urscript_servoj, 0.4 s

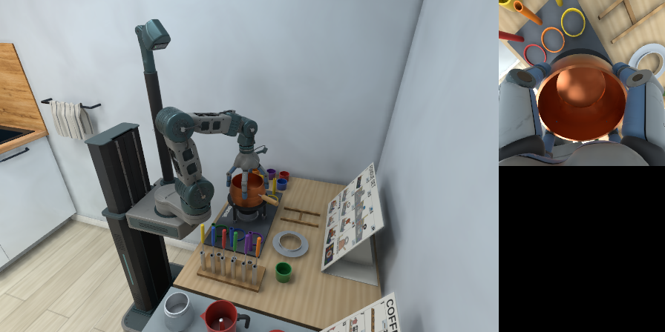R joints 22 -79 -16 129 5 67 133, 359 129 1030, 3 -1 -100, 16 -99 2, 144, tips 0 -81 157, 81 0 158, 0 82 158, -82 0 158. Torso joints 593. Base. Camera 656 -794 1671, -26 83 -49, 95 30 0
servoj([0.3900, -1.3732, -0.2867, 2.2436, 0.0856, 1.1774, 2.3160])
rq_move(26)
set_thumb([0.000, -0.081, 0.157])
set_index([0.081, 0.000, 0.158])
set_middle([0.000, 0.082, 0.158])
set_ring([-0.082, 0.000, 0.158])
set_torso([0.593])
set_base([0.000, 0.000, 0.0000])

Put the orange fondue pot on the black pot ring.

servoj([0.3884, -1.3739, -0.2863, 2.2467, 0.0893, 1.1718, 2.3147])
rq_move(9)
set_thumb([0.000, -0.089, 0.157])
set_index([0.088, 0.000, 0.158])
set_middle([0.000, 0.089, 0.158])
set_ring([-0.090, 0.000, 0.158])
set_base([0.000, 0.000, -0.0001])
